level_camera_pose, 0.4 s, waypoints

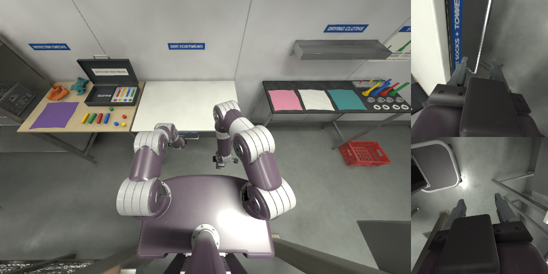R 85 887 315, -7 98 17, 0 -17 98, 68. L -182 979 534, 0 80 60, 1 60 -80, 53. Base. Head 0 60. Camera 1789, 0 87 50, 100 0 0
R521722329493598517500483598068 L455745383500580560501560420053 B500500500 E500500

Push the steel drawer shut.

R521722329493598517500483599079 L455737373500585553501553415071 E501500
